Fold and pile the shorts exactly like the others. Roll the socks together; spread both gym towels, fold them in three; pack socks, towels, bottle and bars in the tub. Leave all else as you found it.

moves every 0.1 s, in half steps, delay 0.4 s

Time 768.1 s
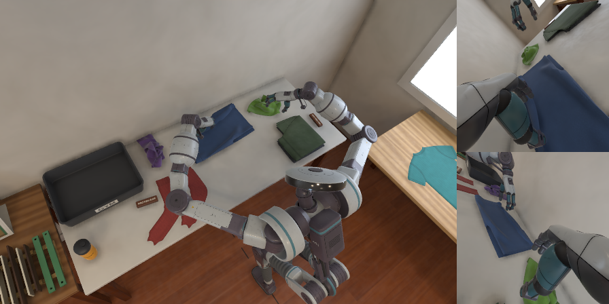C557 R605837556485598513405482526090t521503653i530613654m506613655e735833502 L495860520489598517428504431090t521497653i530387654m506387654e470832386

R485492495503496497500e487488510
R487494497e493494505
R490494497503498500500e495494503
R490496497503498500500e493492505
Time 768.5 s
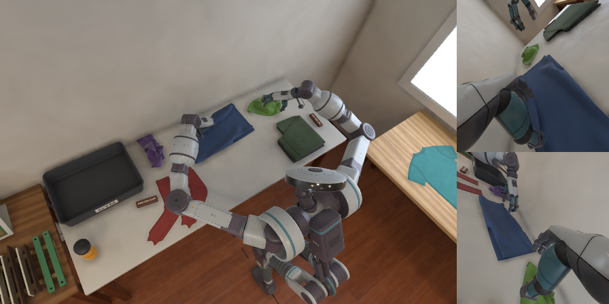C557 R601835555487598515404484522090t521503653i530613654m506613655e731830504 L495860520489598517428504431090t521497653i530387654m506387654e470832386

R491496498501498498500e493492505
R493496499501498498500
R496498499
R498500499
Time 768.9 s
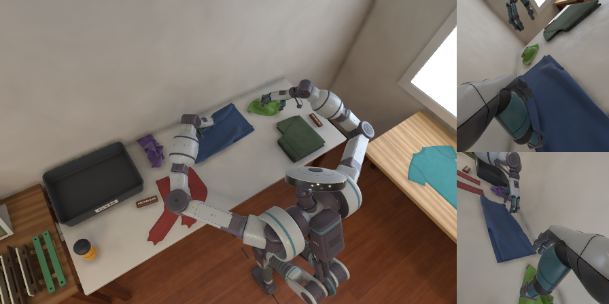C557 R599834554488598517403485519090t521503653i530613654m506613655e729828506 L495860520489598518428504431090t521497653i530387654m506387654e470832386

hold
hold
hold
hold
